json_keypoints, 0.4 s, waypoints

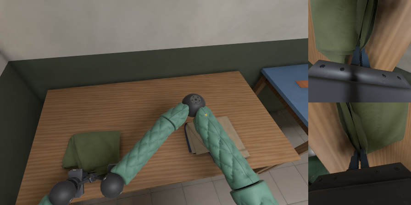R 507 245 32, 50 0 -87, 84 -22 49, 7. L 535 384 32, 47 -18 -86, -85 18 -50, 4. Base. Camera 232 161 913, 56 -23 -79, -34 -94 3
{"right": {"points": [447.5, 244.4, 136.2, 496.2, 247.6, 25.7, 518.8, 241.6, 38.8]}, "left": {"points": [478.5, 405.4, 135.2, 525.0, 386.2, 25.6, 545.3, 382.0, 37.5]}, "base": [0.0, 0.0, 0.000]}

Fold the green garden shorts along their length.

{"right": {"points": [446.1, 244.2, 130.3, 494.7, 247.2, 19.8, 518.1, 241.1, 33.4]}, "left": {"points": [477.1, 405.5, 131.1, 525.3, 386.1, 22.5, 542.3, 382.6, 32.5]}, "base": [0.0, 0.1, 0.000]}
